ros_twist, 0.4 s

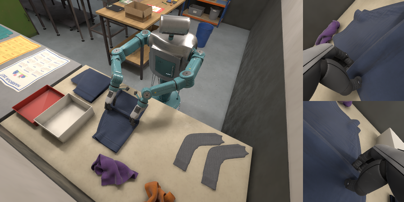R 742 -122 816, 3 0 -100, 100 0 3, 14, tips 16 36 122, 21 64 124, 4 66 125. L 741 83 816, 1 0 -100, -100 0 -1, 16, tips 16 -38 120, 21 -66 123, 4 -71 123. Base. Camera 1142 386 1684, -55 -27 -79, -52 85 7

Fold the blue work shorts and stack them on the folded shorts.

right_twist: {linear: {x: 0.001, y: 0.000, z: 0.006}, angular: {x: 0.00, y: 0.00, z: 0.00}}
right_gripper: {position: 0.044}
right_thumb: {thumb_x: 0.001, thumb_y: -0.035, thumb_z: 0.001}
right_index: {index_x: 0.001, index_y: 0.025, index_z: 0.001}
right_middle: {middle_x: 0.000, middle_y: 0.026, middle_z: 0.001}
left_twist: {linear: {x: 0.000, y: -0.001, z: -0.004}, angular: {x: 0.00, y: 0.00, z: 0.00}}
left_gripper: {position: 0.023}
left_thumb: {thumb_x: -0.002, thumb_y: 0.021, thumb_z: 0.008}
left_index: {index_x: 0.000, index_y: -0.009, index_z: 0.004}
left_middle: {middle_x: 0.000, middle_y: -0.002, middle_z: 0.003}
cmd_vel: {linear: {x: 0.000, y: 0.000}, angular: {z: 0.000}}
